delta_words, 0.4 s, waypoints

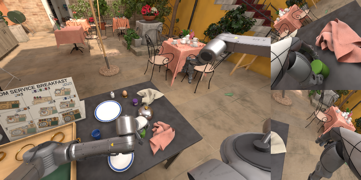R 332 383 573, -1 100 0, 9 0 100, 104, tips 9 -10 133, 25 112 135, 7 113 135, -11 113 131. L 40 605 303, 0 100 0, -65 0 -76, 35, tips 14 -24 134, 26 -74 136, 7 -75 135, -11 -45 64. Base. Head -20 41. Camera 1467, 0 66 75, 100 0 0

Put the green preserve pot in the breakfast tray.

L up 21 close 15t502480495i499511498m500510497r500498496 E501500
